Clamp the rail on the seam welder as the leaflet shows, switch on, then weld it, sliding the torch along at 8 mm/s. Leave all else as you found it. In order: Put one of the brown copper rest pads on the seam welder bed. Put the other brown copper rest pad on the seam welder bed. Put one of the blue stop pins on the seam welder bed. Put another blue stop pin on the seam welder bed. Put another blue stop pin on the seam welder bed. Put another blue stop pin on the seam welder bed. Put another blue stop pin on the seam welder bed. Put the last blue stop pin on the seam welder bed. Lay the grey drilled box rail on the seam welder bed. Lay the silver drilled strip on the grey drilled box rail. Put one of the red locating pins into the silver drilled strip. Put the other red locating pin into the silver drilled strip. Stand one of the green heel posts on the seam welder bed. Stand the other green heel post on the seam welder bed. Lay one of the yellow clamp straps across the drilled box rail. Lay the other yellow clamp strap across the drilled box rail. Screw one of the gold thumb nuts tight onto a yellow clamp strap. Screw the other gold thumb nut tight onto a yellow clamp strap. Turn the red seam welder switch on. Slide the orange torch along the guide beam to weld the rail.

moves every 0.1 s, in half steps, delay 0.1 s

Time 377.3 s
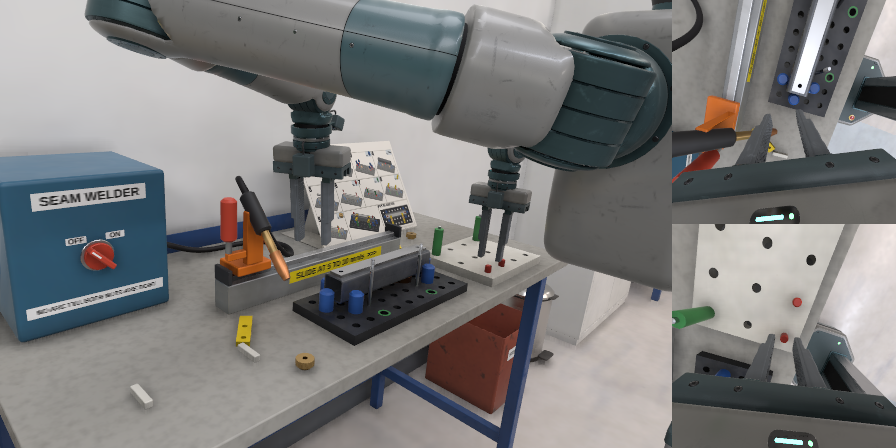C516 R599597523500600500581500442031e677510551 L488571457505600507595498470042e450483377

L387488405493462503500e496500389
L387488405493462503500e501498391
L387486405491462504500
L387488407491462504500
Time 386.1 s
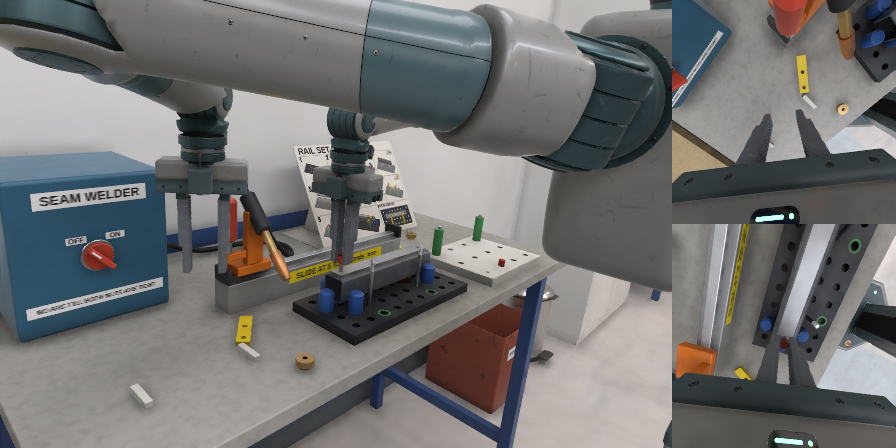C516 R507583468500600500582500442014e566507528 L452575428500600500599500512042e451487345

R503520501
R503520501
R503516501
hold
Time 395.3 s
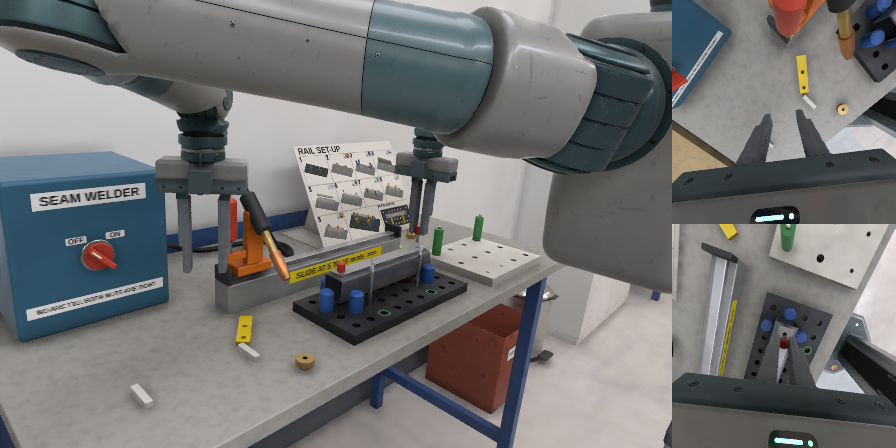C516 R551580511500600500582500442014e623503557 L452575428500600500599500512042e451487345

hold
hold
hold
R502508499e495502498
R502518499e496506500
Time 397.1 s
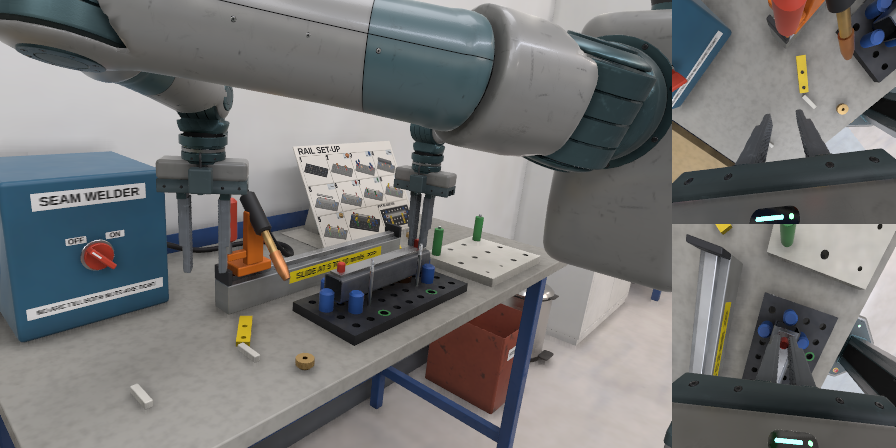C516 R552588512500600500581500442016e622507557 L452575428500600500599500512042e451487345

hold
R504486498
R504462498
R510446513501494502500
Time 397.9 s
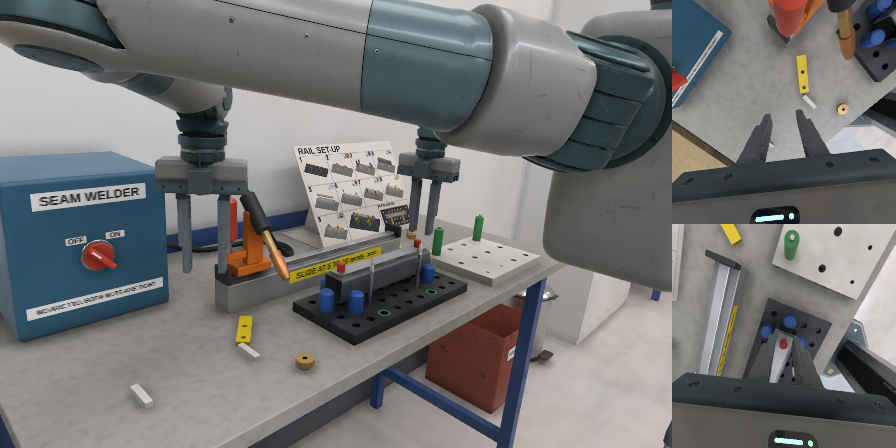C516 R555579518500600500586500450027e633501558 L452575427500600500599500512042e451487345

R573486622500450500500
R573488622500450500500e604492495
R569492618502450499500e594492493
R557506597502460499500e567500492
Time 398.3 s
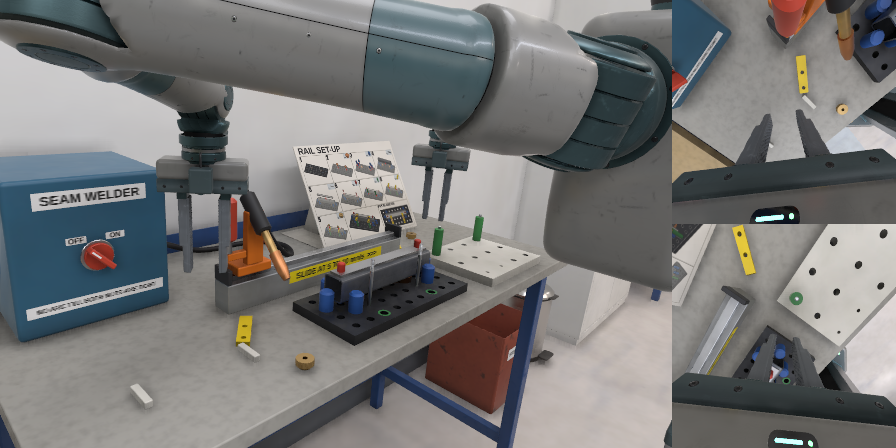C516 R565577536499600500596500472027e647500558 L452575428500600500599500512042e451487345

R539528563502474499500e538510495
R521536530
R507526510
hold
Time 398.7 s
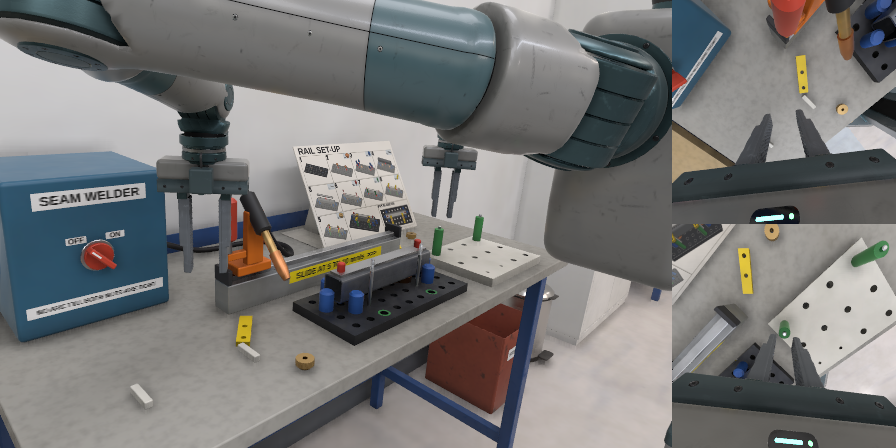C516 R573580549500600500600500490027e657501557 L452575428500600500599500512042e451487345

hold
hold
hold
hold
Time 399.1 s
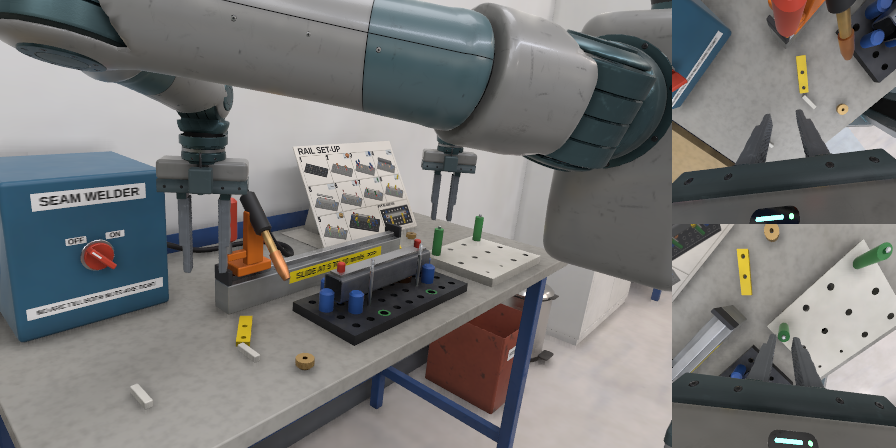C516 R573581549500600500600500490027e657502557 L452575428500600500599500512042e451487345

hold
R501498497
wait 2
R502516499500500500513
R501536502
R501550502
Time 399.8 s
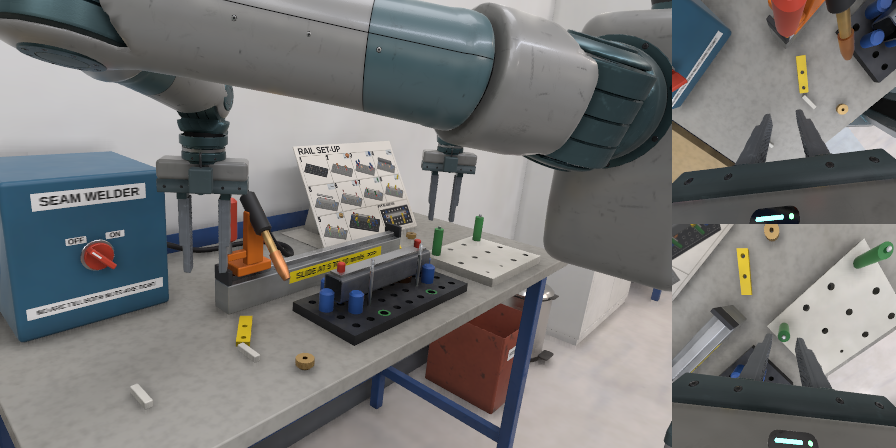C516 R573583549500600500600500490040e657502557 L452575428500600500599500512042e451487345

R501554502
R502552499
R501554497
R501552497
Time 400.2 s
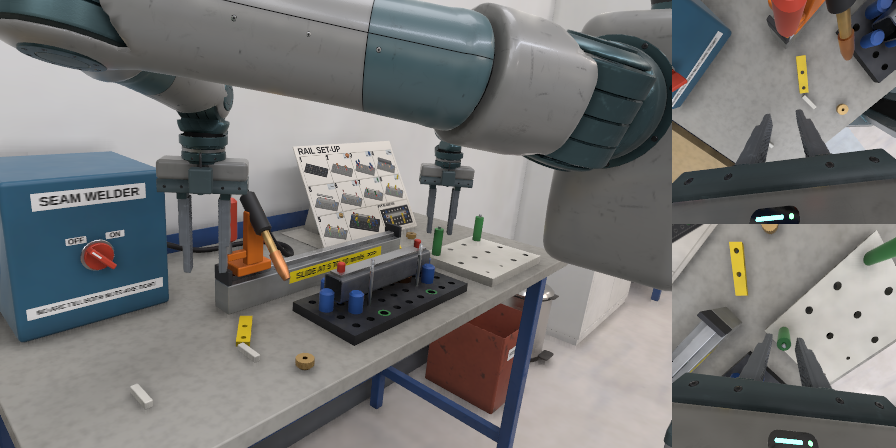C516 R572592549500600500600500490040e656506557 L452575428500600500599500512042e451487345

R502552499
R502550499
R502546499
R502532499
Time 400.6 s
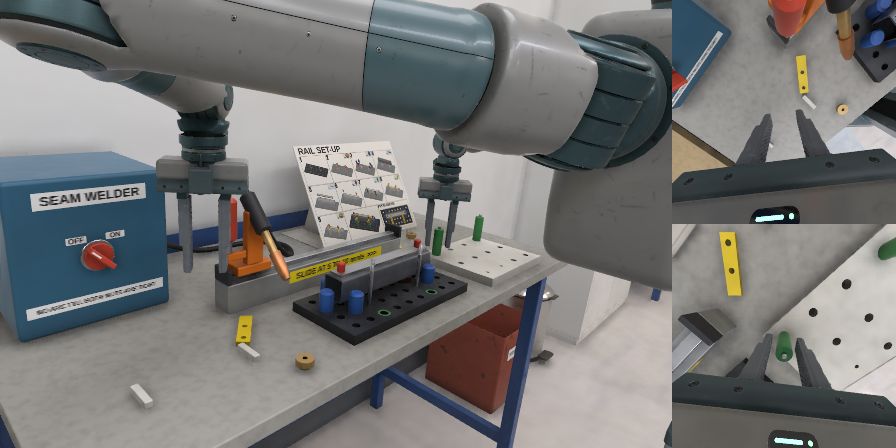C516 R572601549500600500600500490040e654511557 L452575428500600500599500512042e451487345

hold
hold
hold
hold
R501498497500500500460
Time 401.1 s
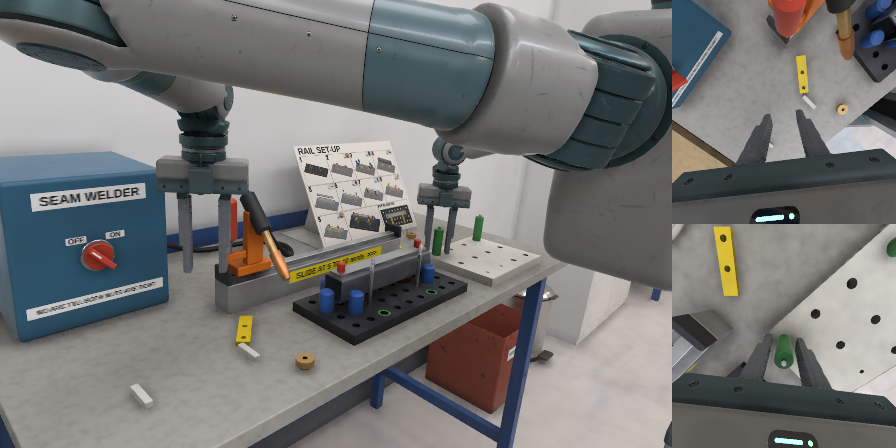C516 R573604549500600500600500490040e654512557 L452575428500600500599500512042e451487345

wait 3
R502498499
hold
R502490499
R502474499
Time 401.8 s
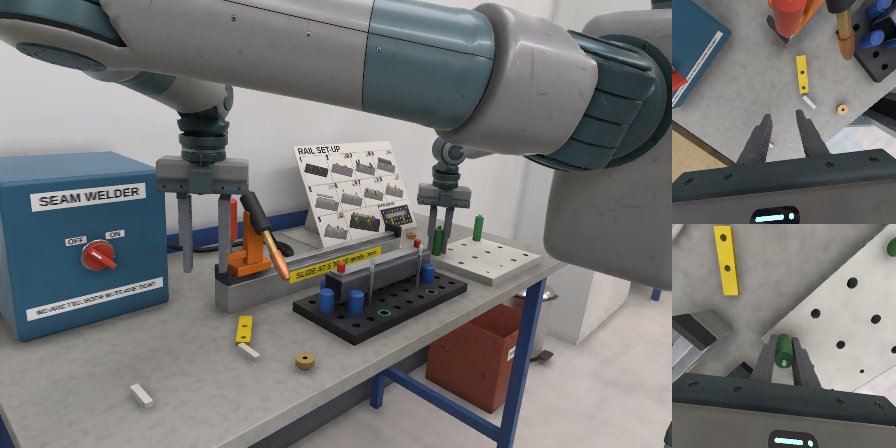C516 R572604549500600500600500490023e654512557 L452575428500600500599500512042e451487345

R502456499e501478502
R502444499e499468503
R501424497
R501402497
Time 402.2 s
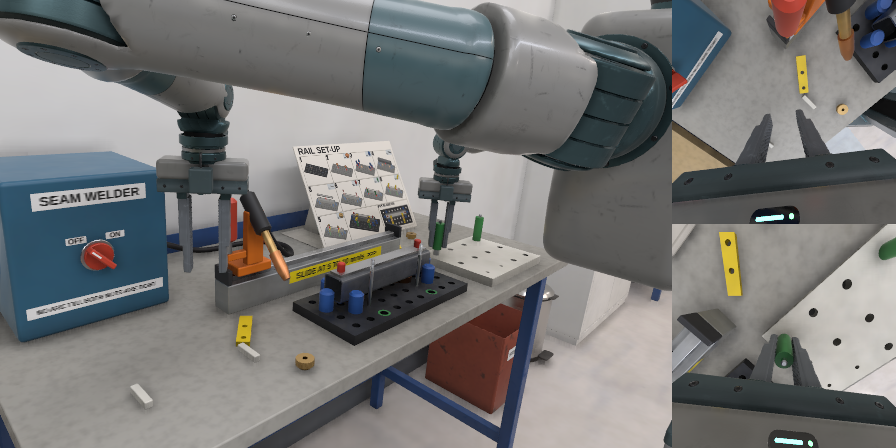C516 R573599549500600500600500490023e655509557 L452575428500600500599500512042e451487345

R495386489
R488388470
R473408444
R460436415
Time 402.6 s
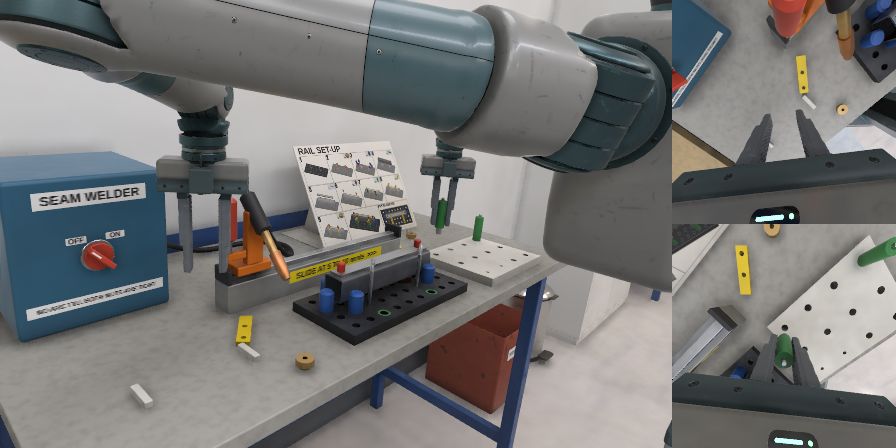C516 R572582548500600500600500490023e656502557 L452575428500600500599500512042e451487345

R447460392e415480507
R441476375e396486505
R437482368e388486502
R437486366
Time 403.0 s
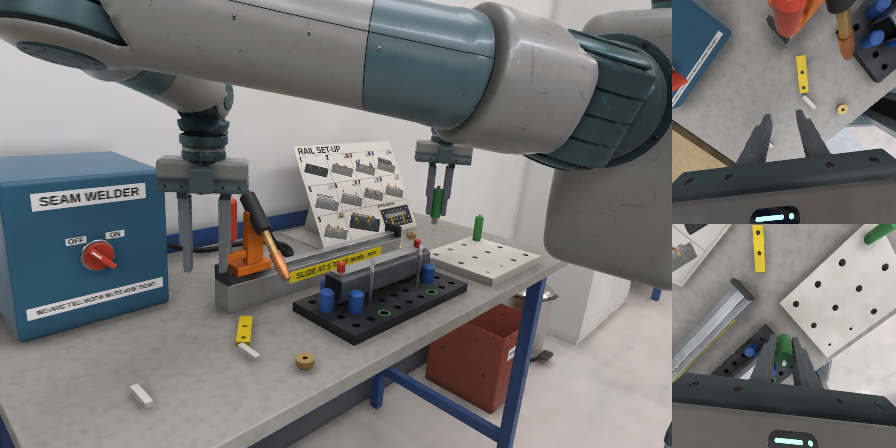C516 R564574533500600501600500490023e645498558 L452575428500600500599500512042e451486345

R437486366
R437486366
R438486364
R438486364e358492466
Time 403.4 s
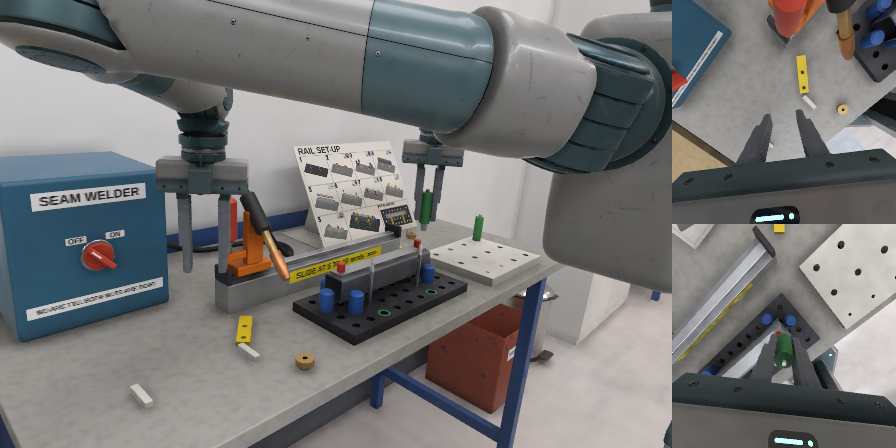C516 R553572511500600501600500490023e624497557 L452575428500600500599500512042e451487345

R438486365e358488457
R437486366e358490448
R437488368e360494438
R438490370e365496431
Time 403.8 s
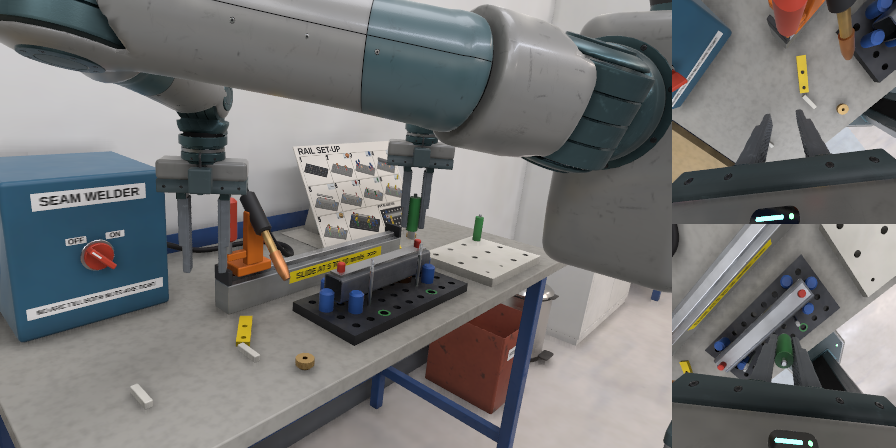C516 R543570489500600501600500490023e600495550 L452575428500600500599500512042e451487345

R446502382
R455518400
R466540423
R477562447
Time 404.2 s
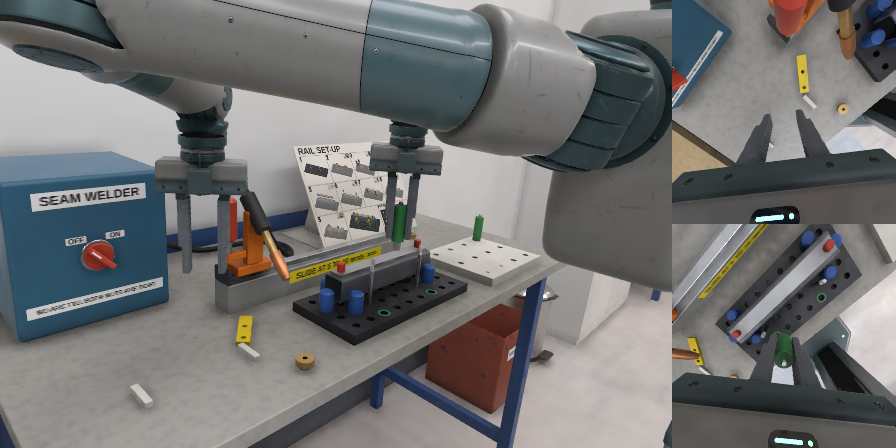C516 R532571467501600501600499490023e576497536 L452575427500600500599500512042e451487345

R487582468
R497600484
R501600493
R503592496
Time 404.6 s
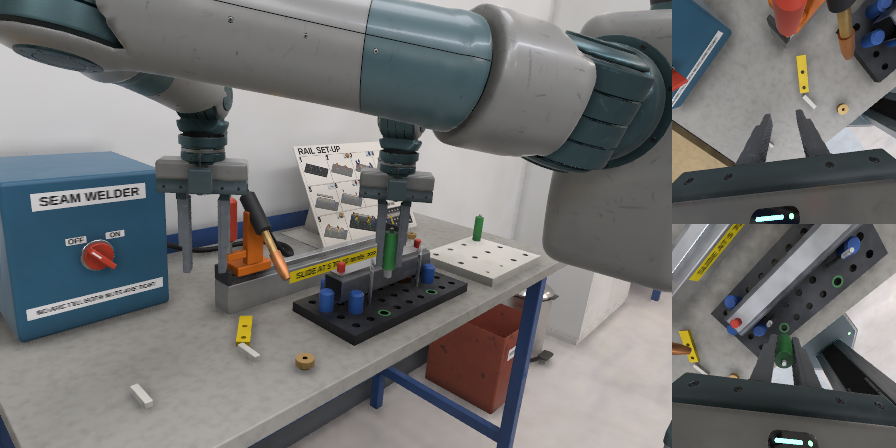C516 R529583461501600500600500490023e572505533 L452575428500600500599500512042e451487345

R502566499
R504536498
hold
R503500501
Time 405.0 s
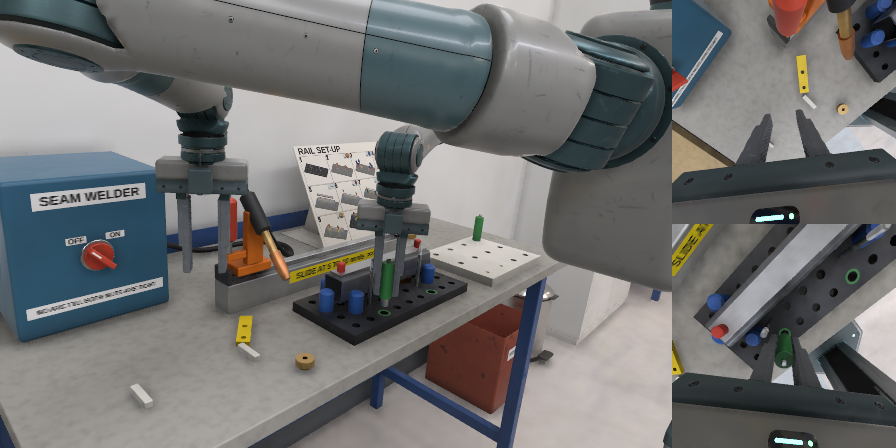C516 R529597461500600500600500490023e572514532 L452575428500600500599500512042e451487345

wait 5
R503496501
hold
hold
R504504500
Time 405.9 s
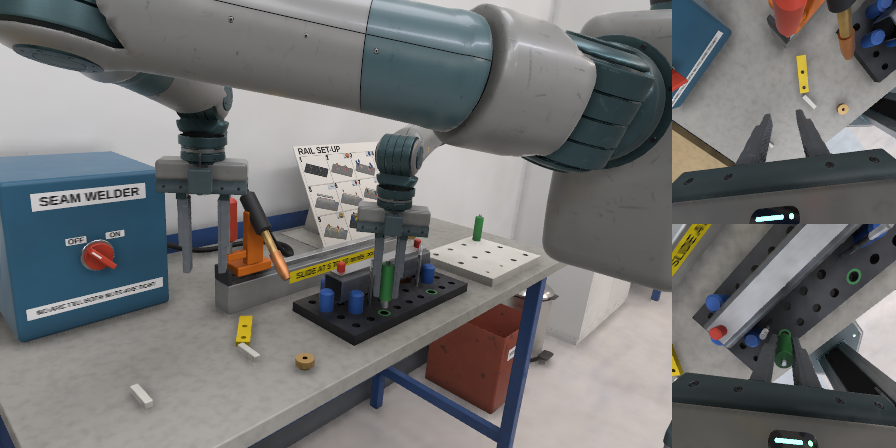C516 R529597461500600500600500490023e572514533 L452575427500600500599500512042e451487345

R506512499
R506516499
R504516500
R504518500
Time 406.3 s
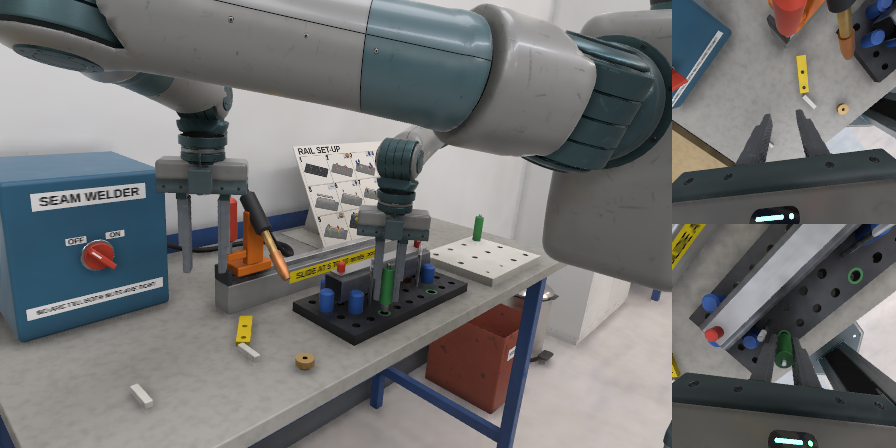C516 R529599461500600500600500490023e572516533 L452575428500600500599500512042e451487345

R503520501e498508496
R503522501
R503522501
hold
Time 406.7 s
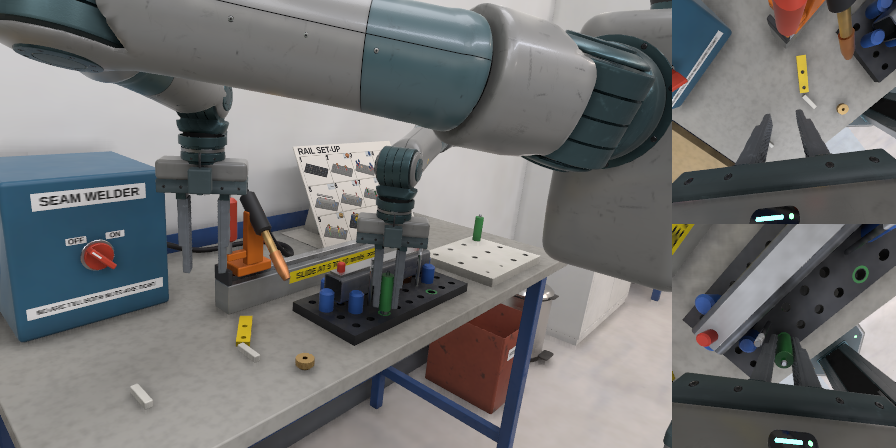C516 R529603461500600500600500490023e572517532 L452575427500600500599500512042e451487345

hold
hold
R502500499500500500511
hold
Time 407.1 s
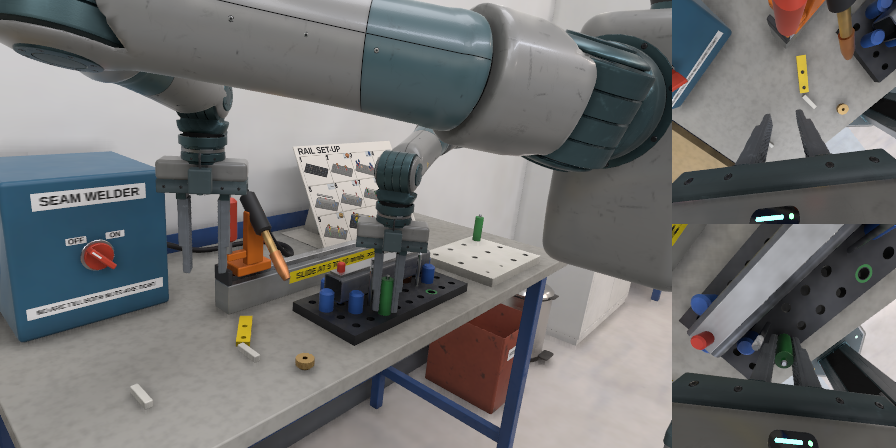C516 R529604461500600500600500490035e572518532 L452575427500600500599500512042e451487345

R504500498
hold
R504496500
R503476501
R503454501
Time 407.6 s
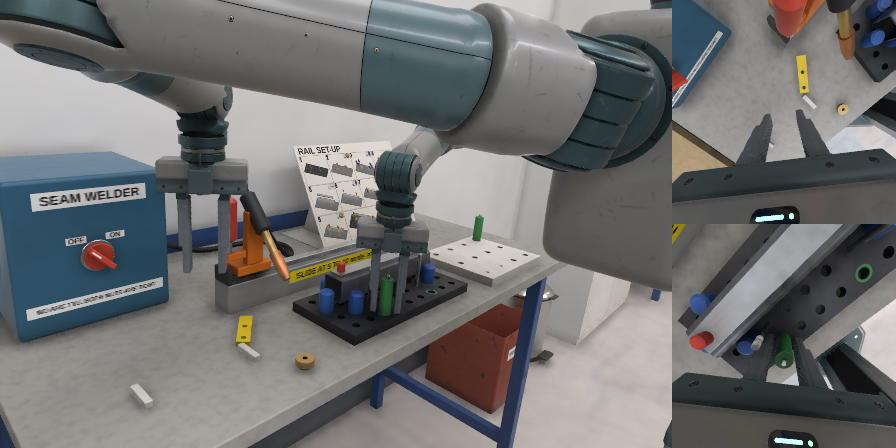C516 R530604461500600500600500490034e572518532 L452575427500600500599500512042e451487345

R502434499
R504428498
R502428499
R503426501
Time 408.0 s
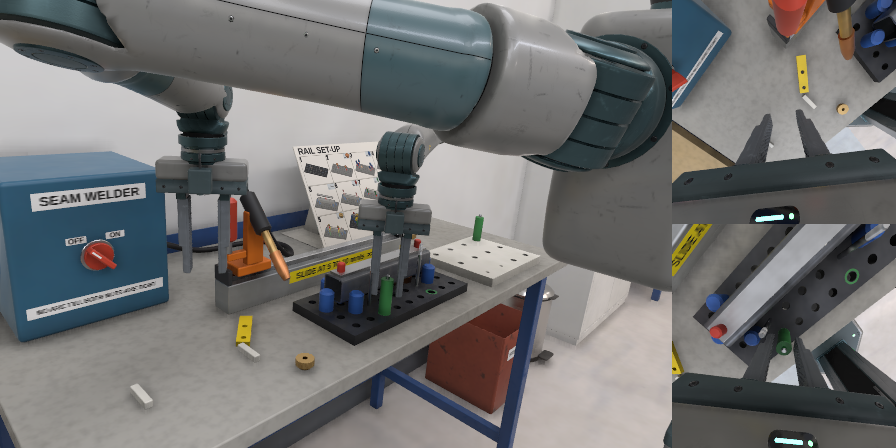C516 R529593461500600500600500490034e572511533 L452575427500600500599500512042e451487345

R503418501
R506412504
R517414521
R532426545
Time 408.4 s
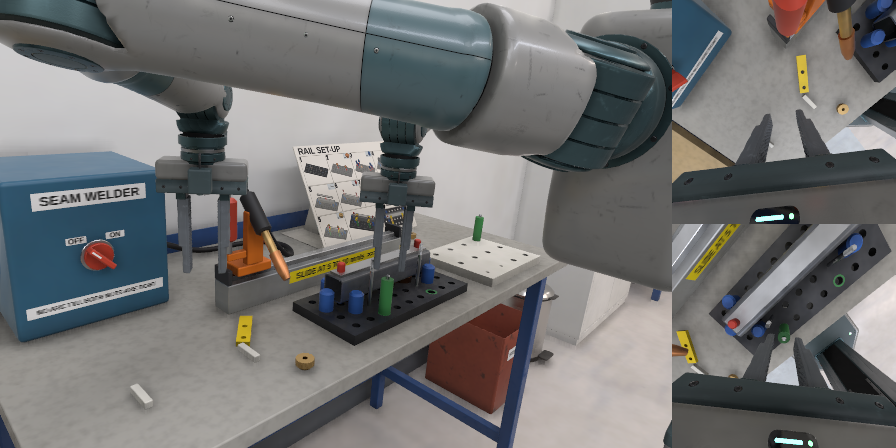C516 R530581462500600500600500490034e572504534 L452575427500600500599500512042e451487345

R552450577
R568474601e608476568
R579492615
R583498620
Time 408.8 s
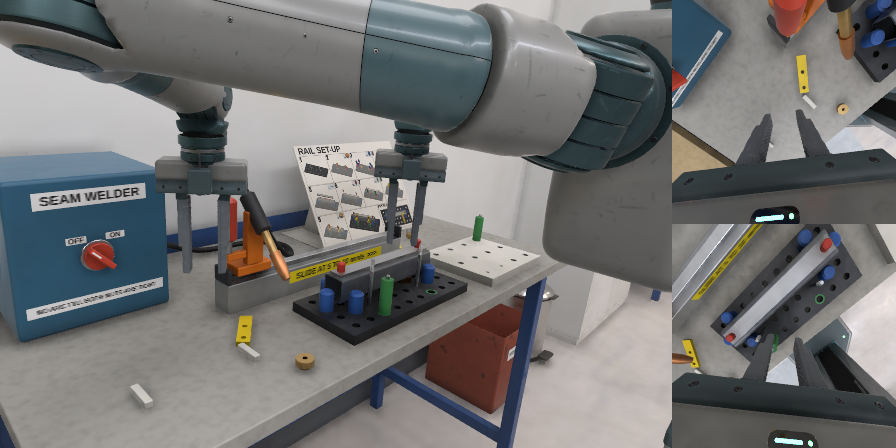C516 R537573474500600500600500490034e583498542 L452575428500600500599500512042e451487345

R582500623
R582500623
R582500621e651498543
R582500623e653496534
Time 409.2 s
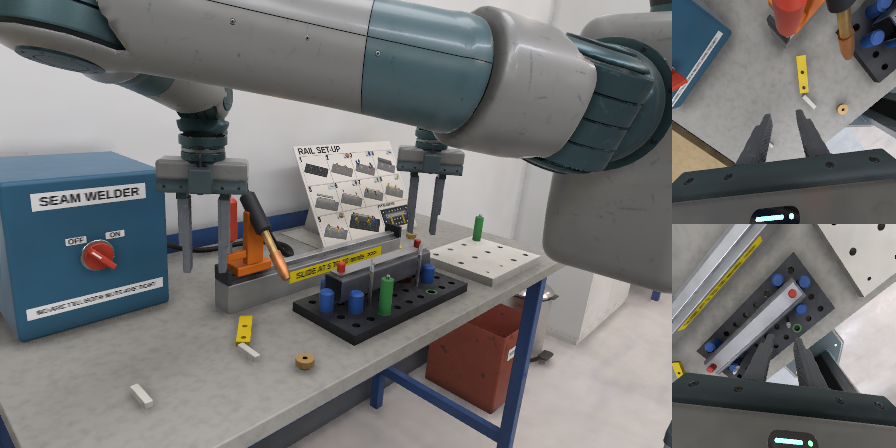C516 R552573497500600500600500490034e614498555 L452575427500600500599500512042e451487345

R582498623
R582500623
R582500621
R582500621
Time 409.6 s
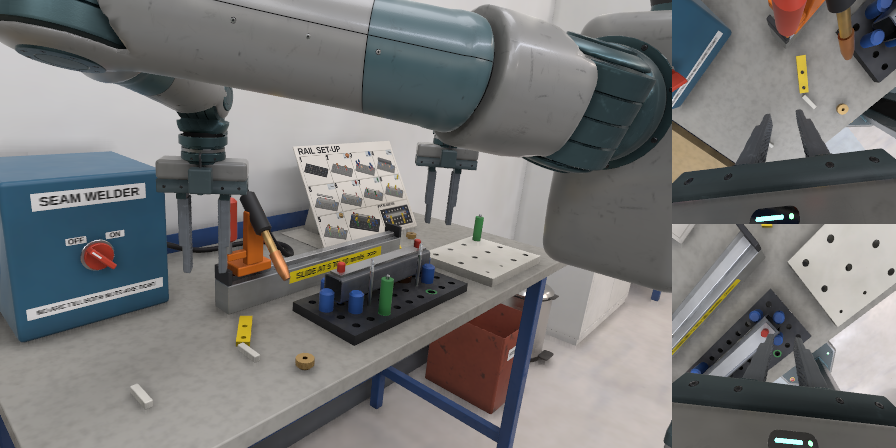C516 R565574517500600499600500490034e640498558 L452575428500600500599500512042e451487345

R582500621e631500491
R582500623
R582498623
R582498621
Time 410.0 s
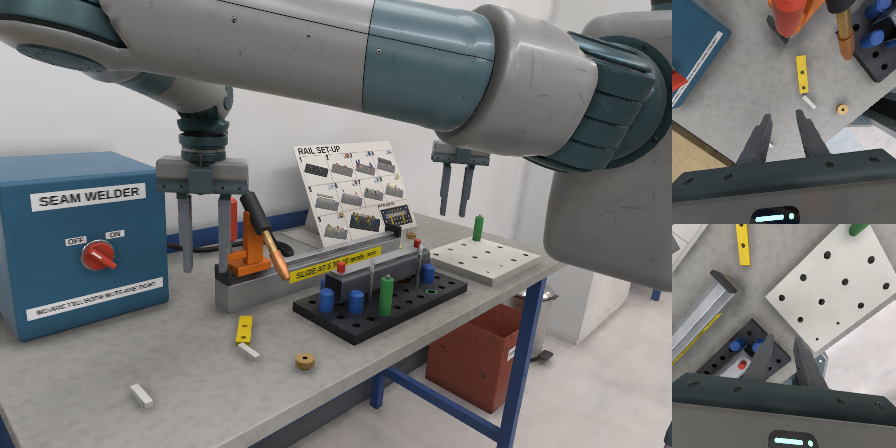C516 R578574537500600499600500490034e661498556 L452575428500600500599500512042e451487345

R582498621
R582500621
R582500621e568500476
R582500621e560498478
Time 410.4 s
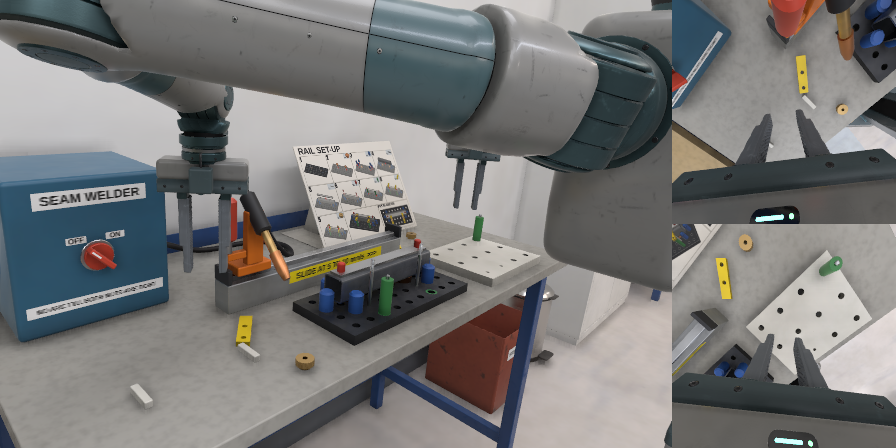C516 R591574558500600499600500490034e676499552 L452575428500600500599500512042e451487345

R580498622
R579500620
R573508612
R563518596
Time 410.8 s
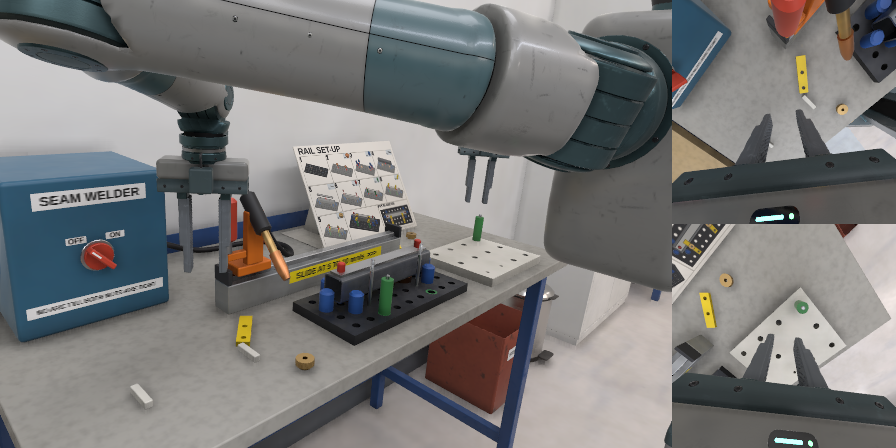C516 R604574578500600499600500490034e684500549 L452575428500600500599500512042e451487345

R544534565
R526544536
R510536513
hold
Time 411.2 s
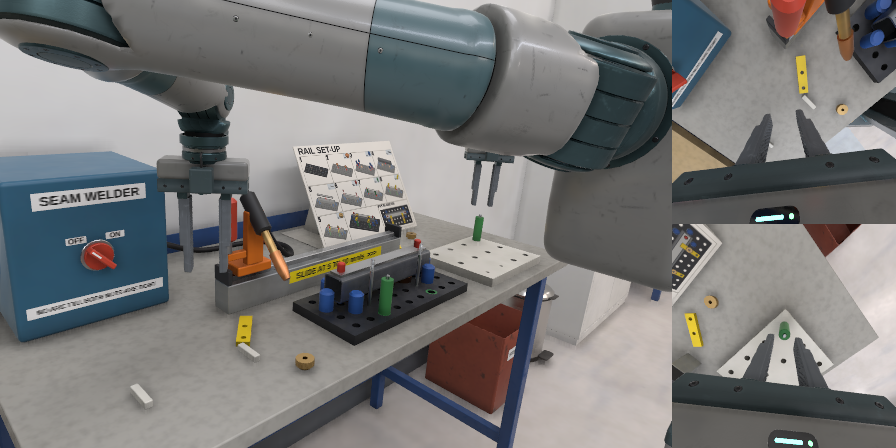C516 R610580586500600499600500490034e685501548 L452575428500600500599500512042e451487345

hold
hold
hold
hold
hold
